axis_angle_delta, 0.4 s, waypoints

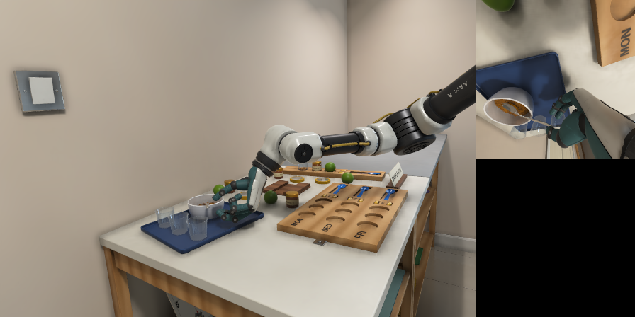R 511 -546 67, 93 -28 -24, -16 28 -95, 21, tips 15 28 124, 24 64 125, 6 65 125, -10 40 66, -21 39 60. Base. Camera 609 166 316, -21 -96 -18, -97 22 -7

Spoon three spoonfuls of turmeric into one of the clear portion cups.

position: 2.2 -0.4 -0.2; rotation: 0.48 0.19 0.86 1.1; thumb: 0.0 0.0 0.0; index: 0.0 0.0 0.0; middle: 0.0 -0.1 0.0; ring: 0.0 0.0 0.0; little: 0.0 0.0 0.0
base: 0.0 0.0 0.0
